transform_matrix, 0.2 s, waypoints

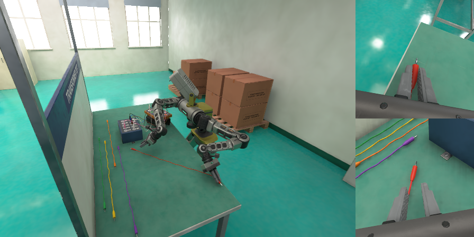R 512 90 58, 66 -38 -65, -50 -86 0, 24. L 170 596 30, -14 75 -64, 98 18 0, 11. Base. Camera 734 1214 858, -37 -81 -46, -91 41 2
right matrix: 0.563 -0.503 0.656 0.512 -0.324 -0.865 -0.384 0.090 0.760 0.004 -0.650 0.058; gripper: 0.024
left matrix: -0.115 0.983 -0.143 0.170 0.632 0.183 0.753 0.596 0.766 -0.003 -0.642 0.030; gripper: 0.011
base: 0.000 0.000 0.000

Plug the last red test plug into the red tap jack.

right matrix: 0.559 -0.496 0.665 0.513 -0.314 -0.868 -0.383 0.088 0.767 0.005 -0.641 0.049
left matrix: -0.117 0.982 -0.150 0.162 0.629 0.190 0.754 0.601 0.768 -0.006 -0.640 0.031; gripper: 0.000
